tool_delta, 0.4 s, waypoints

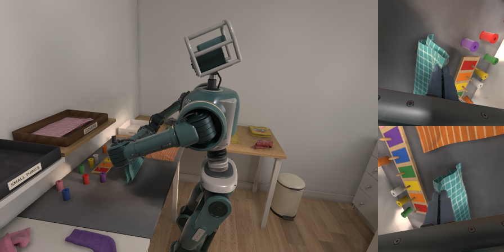R -256 604 1208, -47 88 5, 88 47 -11, 2. L -279 606 1011, -45 89 6, -88 -46 11, 2. Base. Camera 732, 2 35 94, 100 -6 0

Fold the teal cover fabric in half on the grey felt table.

R500536510494500500499 L500463511506500500499 B500500500
